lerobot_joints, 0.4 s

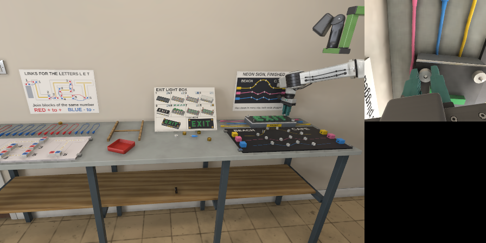R joints -45 71 96 71 -74 -79 46, 872 46 69, 0 0 -100, -96 -28 0, 20. Torso joints 549. Base. Camera -457 996 537, 93 -11 -36, -11 -99 2
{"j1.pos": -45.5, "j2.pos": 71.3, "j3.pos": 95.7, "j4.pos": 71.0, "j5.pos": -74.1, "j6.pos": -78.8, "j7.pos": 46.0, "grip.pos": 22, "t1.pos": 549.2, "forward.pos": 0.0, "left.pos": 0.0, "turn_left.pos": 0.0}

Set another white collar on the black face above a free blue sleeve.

{"j1.pos": -45.2, "j2.pos": 70.7, "j3.pos": 95.8, "j4.pos": 70.2, "j5.pos": -73.7, "j6.pos": -78.3, "j7.pos": 46.4, "grip.pos": 38, "t1.pos": 549.2, "forward.pos": 0.1, "left.pos": -0.1, "turn_left.pos": 0.0}
